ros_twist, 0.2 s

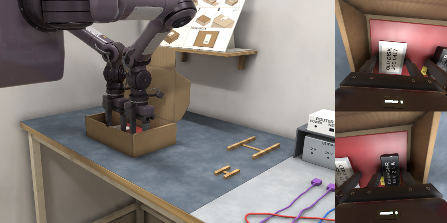R 467 -21 836, 0 0 -100, -10 -99 0, 57. L 481 118 836, 0 0 -100, -11 -99 0, 83. Base. Camera -328 -829 1239, 73 63 -26, 65 -76 2

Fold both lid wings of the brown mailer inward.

right_twist: {linear: {x: -0.006, y: -0.002, z: 0.220}, angular: {x: 0.00, y: 0.00, z: 0.00}}
right_gripper: {position: 0.056}
left_twist: {linear: {x: -0.007, y: 0.003, z: 0.219}, angular: {x: 0.00, y: 0.00, z: 0.00}}
left_gripper: {position: 0.083}
cmd_vel: {linear: {x: 0.000, y: 0.000}, angular: {z: 0.00}}
